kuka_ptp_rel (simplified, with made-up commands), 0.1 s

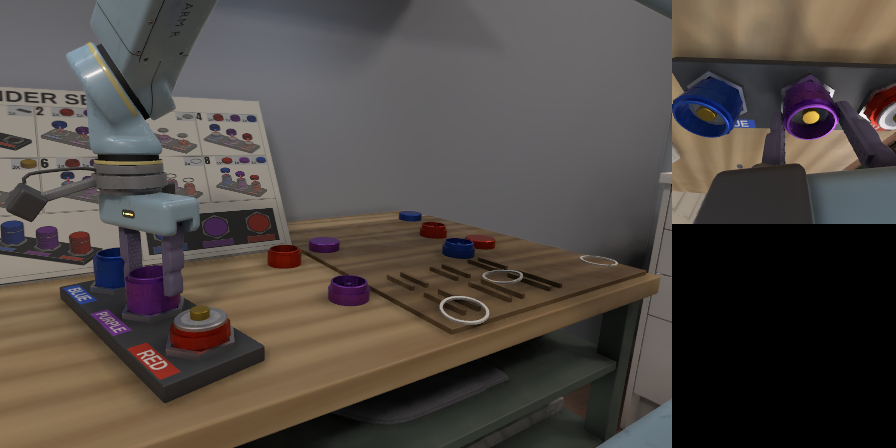R joints -58 60 -41 75 22 70 53, 559 377 52, 0 1 -100, -88 -47 0, 51. Torso joints 505. Base. Camera 73 430 206, 83 -51 -21, -52 -85 2

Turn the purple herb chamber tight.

PTP_REL {A1 -0.78, A2 0.61, A3 -2.27, A4 0.65, A5 1.84, A6 0.85, A7 7.39}
GRIP(41.8)
